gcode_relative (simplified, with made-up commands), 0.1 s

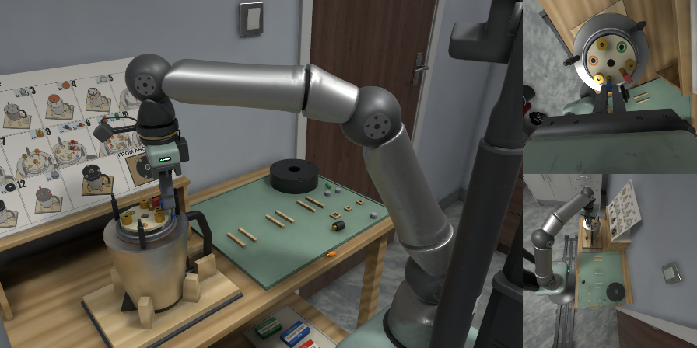R 363 416 243, 0 -2 -100, 95 -31 0, 9. Base. Camera -248 683 620, 70 -56 -45, -62 -78 0

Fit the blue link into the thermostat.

G91 G1 X0.0 Y-0.1 Z-1.9 A0.0 B0.0 C0.0 S0.0
